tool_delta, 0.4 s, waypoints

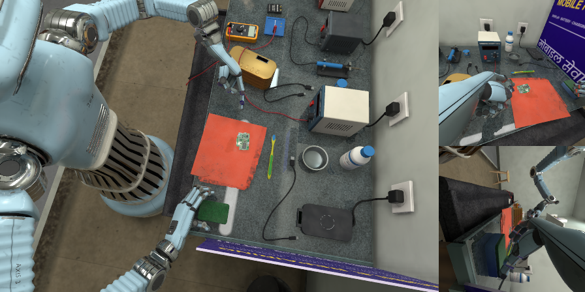R -50 834 49, 76 65 0, 4 -5 100, 87, tips 16 37 127, 25 141 127, 6 141 127, -11 141 122, -28 144 106. L -3 763 419, -48 67 -56, -88 -40 28, 0, tips 34 -119 86, 32 -167 127, 6 -62 69, -9 -58 63, -21 -58 56. Camera 889, -1 95 30, 100 1 0

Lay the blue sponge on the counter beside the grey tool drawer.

R485516434500500500499t501500500i500501500m500501501r500501500l500500500 L500500500501501500500t500500500i500500500m500500500r500500500l501500500
